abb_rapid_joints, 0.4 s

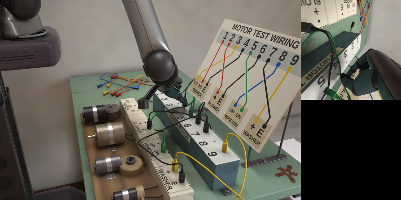R joints 35 61 -17 92 -104 -72 -40, 504 -234 121, 75 3 -66, -16 98 -14, 1, tips 20 35 124, 16 57 125, 7 45 63, -10 43 56, -22 42 51. Torso joints 800. Base. Camera 148 -930 489, 30 85 -43, 94 -33 0
MoveAbsJ [34.8,61.1,-17.4,92.0,-103.8,-71.7,-40.0], vmax, fine, tool0;
g_MoveTo 0.8;
Set_thumb [19.6,35.2,123.5];
Set_index [16.0,56.7,125.2];
Set_middle [6.8,45.3,62.6];
Set_ring [-9.9,43.4,55.9];
Set_little [-21.8,42.0,50.7];
Set_torso [799.8];
Set_base [0.0,0.0,0.0];

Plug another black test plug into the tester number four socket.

MoveAbsJ [34.8,61.9,-17.3,91.6,-103.6,-71.5,-40.2], vmax, fine, tool0;
g_MoveTo 0.0;
Set_thumb [20.8,53.0,117.4];
Set_index [19.5,37.6,117.7];
Set_middle [6.8,45.3,62.7];
Set_ring [-10.3,43.0,55.3];
Set_little [-22.2,41.7,51.0];
Set_base [-0.1,0.0,0.0];
